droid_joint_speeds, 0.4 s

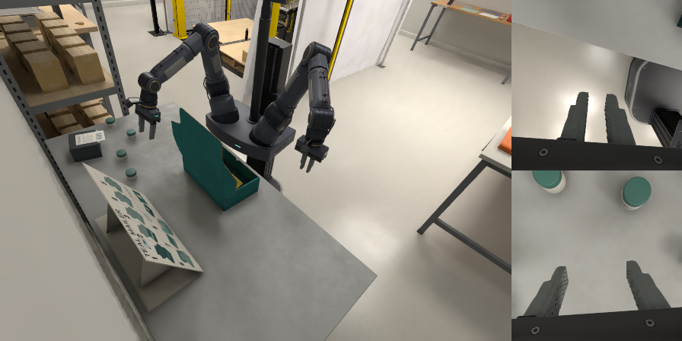R joints -49 41 -56 88 15 52 -4, 550 -159 133, 26 -1 -97, -2 -100 0, 62. L joints -4 -2 -42 96 -17 73 -35, 296 493 181, 0 0 -100, 1 -100 0, 18. Torso joints 426. Base. Camera 1066 756 885, -61 -39 -69, -61 78 10

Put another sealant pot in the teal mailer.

[0.38, 0.47, 0.23, -0.81, 0.13, 0.28, 0.12, 0.44, 0.00, 0.00, 0.00, 0.00, 0.00, 0.00, 0.00, 0.84, 0.000, 0.000, 0.000, 0.000]
